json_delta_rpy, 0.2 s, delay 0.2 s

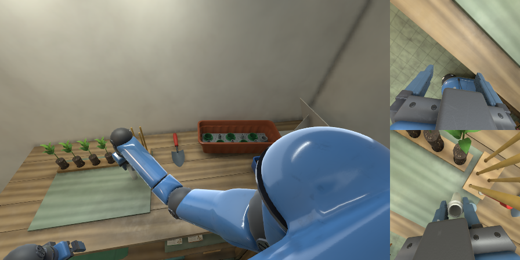R 659 -101 131, 25 5 -97, 17 -98 0, 35. L 466 219 77, 26 0 -97, 0 -100 0, 94. Base. Camera 95 -52 793, 57 -46 -68, -62 -78 0

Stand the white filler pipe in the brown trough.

{"right": {"position": {"x": -0.3, "y": -0.4, "z": 6.5}, "grip": 0.25}}
